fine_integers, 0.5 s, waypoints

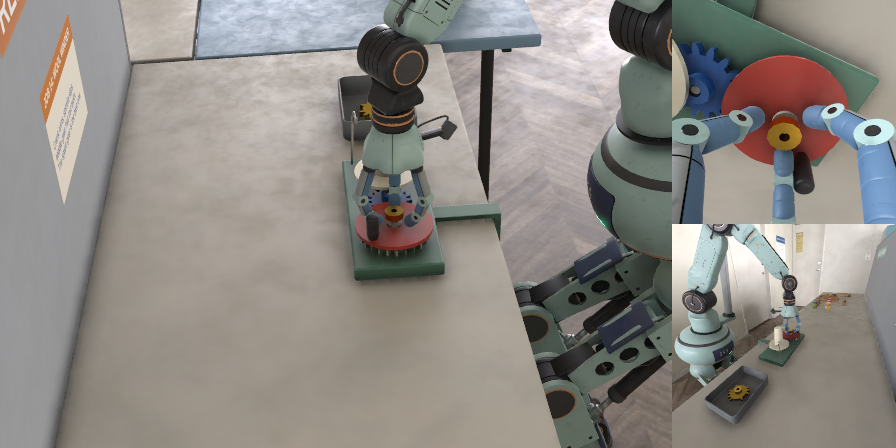R 392 188 67, 1 0 -100, 13 99 0, 37, tips 0 -27 147, 23 13 147, -23 13 146. Base. Camera 505 1533 1004, -2 -82 -58, -100 5 -5
39223,18840,6682,2018,31258,13,3701,0,-2669,14655,2302,1309,14692,-2297,1289,14636,0,0,0

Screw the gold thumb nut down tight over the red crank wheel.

39248,18869,6691,-14770,27644,-69,3697,0,-2666,14660,2286,1310,14697,-2272,1287,14631,-6,4,1
